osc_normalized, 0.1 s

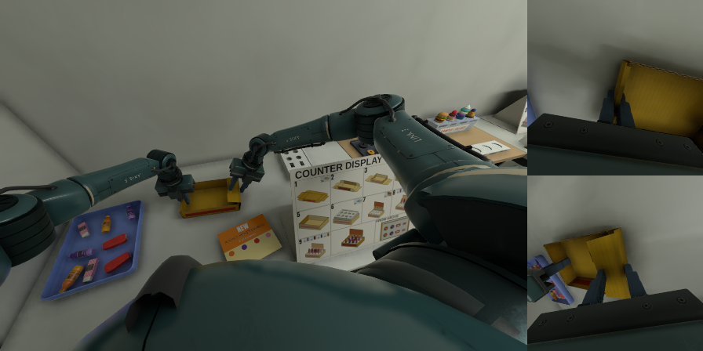R 521 -110 57, 10 45 -89, -22 -86 -46, 34. L 573 83 17, 2 0 -100, -24 -97 0, 6. Base. Head -24 47. Camera 101 -33 572, 62 -28 -73, -41 -91 0

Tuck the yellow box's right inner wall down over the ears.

[0.002, 0.026, -0.027, -0.070, 0.017, 0.000, 0.47, 0.000, 0.000, 0.000, 0.000, 0.000, 0.000, 0.88, 0.000, 0.000, 0.000, 0.000, 0.000]
